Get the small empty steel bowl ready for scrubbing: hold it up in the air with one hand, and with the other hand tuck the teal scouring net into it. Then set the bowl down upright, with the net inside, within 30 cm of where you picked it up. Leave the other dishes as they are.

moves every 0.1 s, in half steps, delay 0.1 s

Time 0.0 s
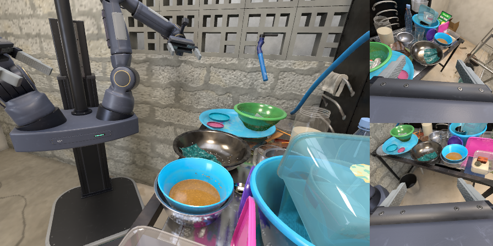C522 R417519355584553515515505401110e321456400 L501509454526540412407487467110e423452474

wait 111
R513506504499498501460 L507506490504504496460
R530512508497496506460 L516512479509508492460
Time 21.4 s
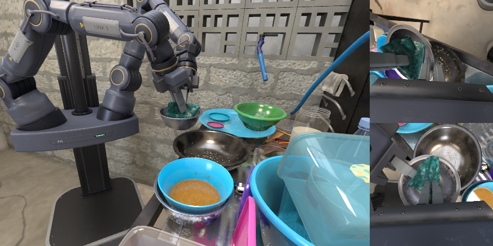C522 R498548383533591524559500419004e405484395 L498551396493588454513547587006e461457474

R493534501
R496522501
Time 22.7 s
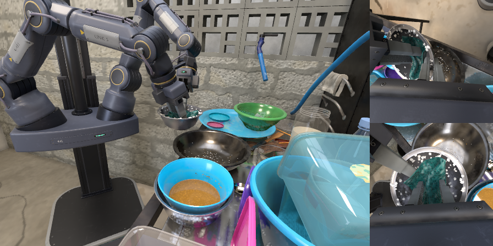C522 R498554383533591524559500419034e406484394 L498551396493588454513547587006e461457474

R490478496
R482458490 L499498501
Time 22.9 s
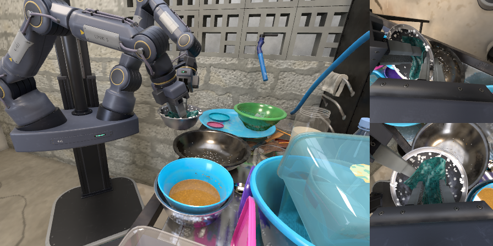C522 R498553383533591524559500419034e405484394 L498551396493588454513547587006e461457474

R473436484 L504498501
R468422478 L518500502500496500500
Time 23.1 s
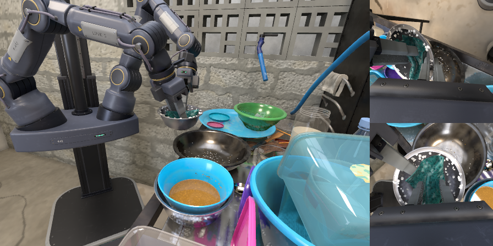C522 R496549382533591524559500419034e403481394 L499551396493588454513547587006e461457474

R458422474 L551506501500488500500
R447426465 L583514500500478500500
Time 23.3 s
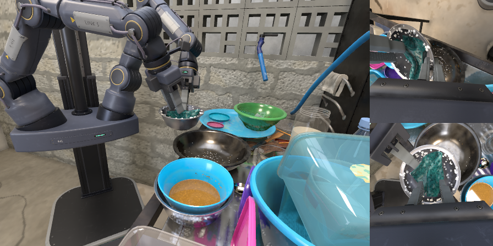C522 R492541379533591524559500419034e399478393 L501552396494588454511547588006e464457473

R436434456 L605520499499474499500
R433442454 L610520496499472499500
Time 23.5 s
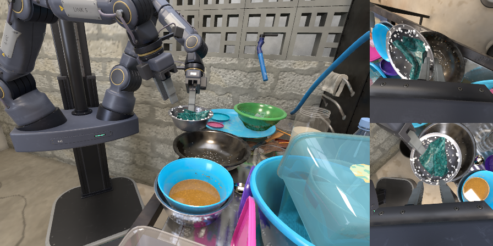C522 R487533375533591524559500419034e394474392 L511554396497588453504547588006e469459471

R444456462 L615518495499470499500
R465474478 L615516492499468499500e563534476
